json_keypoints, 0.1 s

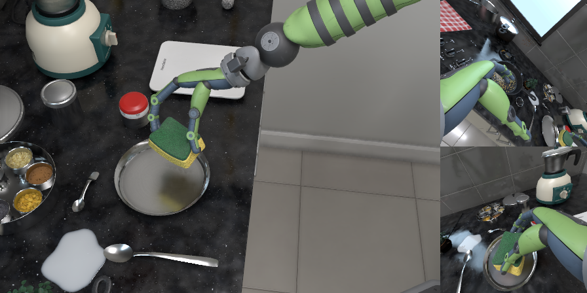R 801 -200 111, 30 62 -72, 90 -44 -1, 77, tips 15 -7 144, 23 85 144, 6 87 144. L 664 274 235, 45 -79 -42, -76 -58 28, 118, tips 15 27 141, 23 -110 144, 6 -110 144. Camera 643 372 851, 8 -60 -80, -99 -13 0
{"right": {"points": [764.2, -274.2, 197.6, 756.9, -178.2, 111.0, 844.2, -221.3, 110.5], "thumb": [14.7, -6.7, 143.5], "index": [23.2, 84.7, 143.8], "middle": [6.1, 86.6, 143.6]}, "left": {"points": [610.7, 368.6, 285.6, 611.7, 233.7, 254.4, 717.2, 314.1, 215.9], "thumb": [15.1, 27.5, 140.9], "index": [23.2, -110.2, 143.8], "middle": [6.1, -110.3, 143.7]}}

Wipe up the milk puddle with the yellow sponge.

{"right": {"points": [773.5, -235.3, 197.7, 781.7, -140.9, 110.4, 859.2, -193.7, 110.9], "thumb": [14.7, -5.3, 143.9], "index": [23.1, 82.8, 143.7], "middle": [6.0, 84.7, 143.1]}, "left": {"points": [610.7, 368.6, 285.5, 611.7, 233.7, 254.4, 717.2, 313.9, 216.0]}}
